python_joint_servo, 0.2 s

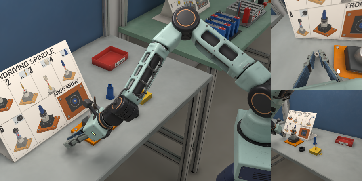R joints 32 65 59 111 -132 51 -74, 672 93 44, 71 -2 -70, -3 -100 0, 18. Torso joints 382. Camera 259 983 977, 16 -79 -59, -97 -22 3
arm.servo_j([0.557, 1.137, 1.021, 1.939, -2.306, 0.893, -1.289])
arm.gripper.move(0.018)
torso.move(0.382)

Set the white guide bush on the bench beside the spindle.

arm.servo_j([0.549, 1.166, 1.001, 1.933, -2.349, 0.896, -1.263])
arm.gripper.move(0.000)
